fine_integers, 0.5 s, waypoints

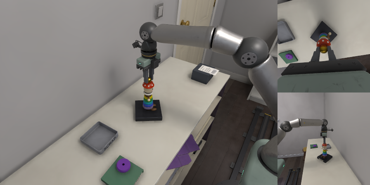R 649 104 220, -1 0 -100, -10 -99 0, 25. Camera 243 680 701, 49 -60 -63, -79 -62 -2
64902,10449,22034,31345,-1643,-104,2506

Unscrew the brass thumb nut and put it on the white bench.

65117,10576,22047,27595,15070,-44,1388
